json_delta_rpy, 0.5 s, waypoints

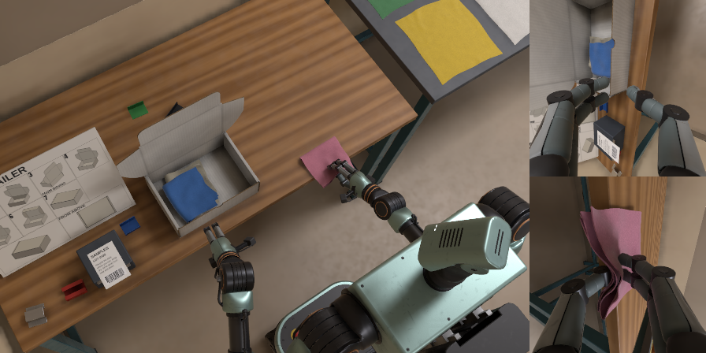R 479 -183 812, 88 10 -46, 47 0 88, 0, tips 0 -7 147, 12 8 148, -12 8 148. L 448 271 977, 64 -15 -76, -76 1 -65, 22, tips 0 21 145, 12 -19 147, -12 -19 146. Base. Camera 73 474 2476, 28 -25 -93, -55 -83 6

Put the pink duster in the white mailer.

{"right": {"position": {"x": -1.6, "y": 2.6, "z": 24.5}, "rotation": {"roll": 0.1, "pitch": -2.5, "yaw": 6.0}, "thumb": {"thumb_x": 0.0, "thumb_y": 24.9, "thumb_z": -14.2}, "index": {"index_x": 0.0, "index_y": -19.8, "index_z": -9.5}, "middle": {"middle_x": 0.0, "middle_y": -21.1, "middle_z": -10.6}}, "left": {"position": {"x": 0.8, "y": -0.3, "z": -0.3}, "rotation": {"roll": 0.2, "pitch": 0.1, "yaw": 0.0}, "thumb": {"thumb_x": 0.0, "thumb_y": 1.1, "thumb_z": 0.3}, "index": {"index_x": 0.0, "index_y": 0.1, "index_z": 0.0}, "middle": {"middle_x": 0.0, "middle_y": 0.1, "middle_z": 0.0}}, "base": {"forward": 0.1, "left": -0.5, "turn_left": 0.0}}
